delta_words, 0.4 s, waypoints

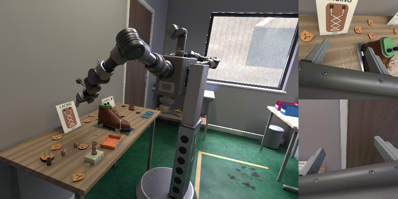R 164 -12 1835, -92 7 39, 36 -27 89, 110. L -368 314 956, -43 68 60, 68 -20 71, 81. Base. Camera 544, 2 26 97, 100 -9 0

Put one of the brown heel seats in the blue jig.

R right 0 L left 46 down 75 near 132 tipnear 11 ccw 22 tipright 6 B500500500
